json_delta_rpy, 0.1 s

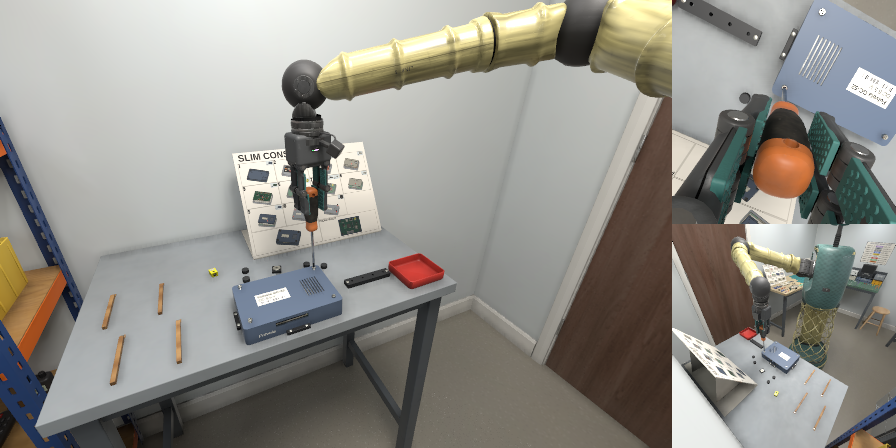R 767 -339 218, -1 -1 -100, 27 96 -1, 31. Base. Camera 329 110 472, 57 -70 -44, -77 -63 1

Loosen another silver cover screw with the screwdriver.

{"arm": {"position": {"x": -0.3, "y": 1.1, "z": 0.0}, "rotation": {"roll": 0.1, "pitch": 0.0, "yaw": 11.0}, "grip": 0.19}}
